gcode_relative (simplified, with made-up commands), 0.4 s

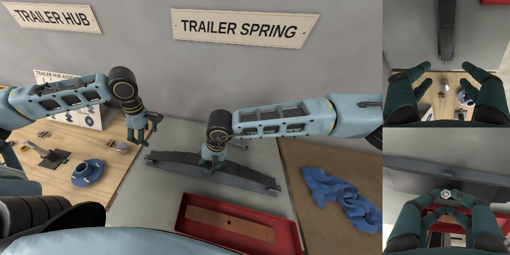R 360 -3 136, 0 0 -100, 17 -99 0, 13, tips 19 -15 131, 19 14 131, -19 7 128, -19 -8 128. L 380 260 211, 0 0 -100, -100 0 0, 56, tips 19 36 131, 19 -36 131, -19 -36 131, -19 36 131. Base. Camera 129 20 608, 63 15 -76, 23 -97 0

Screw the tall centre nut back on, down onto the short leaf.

T1 G91 G1 X7.2 Y13.7 Z0.5 A0.3 B-0.3 C-51.5 S0.0
T1 M100 (thumb) -0.1 -1.3 0.0
T1 M100 (index) 0.0 2.2 0.9
T1 M100 (middle) 0.0 1.0 -0.5
T1 M100 (ring) 0.0 -2.0 0.5
T2 G91 G1 X0.0 Y0.0 Z0.0 A0.0 B0.0 C0.0 S56.8
